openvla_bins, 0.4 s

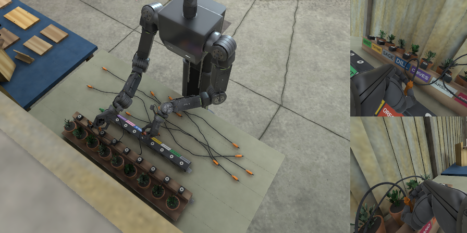R -395 73 1316, -17 99 3, -98 -16 -6, 3, tips 15 28 90, 16 49 91, 5 38 53, -9 37 46, -19 36 43. L -182 102 1375, -85 41 33, -22 -84 49, 2, tips 15 -29 90, 15 -49 92, 5 -38 52, -8 -37 46, -19 -35 43. Base. Camera 1314, 0 -50 -87

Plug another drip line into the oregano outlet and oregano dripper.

129 134 132 110 127 126 0 128 128 128 128 128 128 128 128 128 128 128 128 128 128 128 124 131 132 120 129 129 0 128 128 128 128 128 128 128 128 128 128 128 128 128 128 128 128 128 128
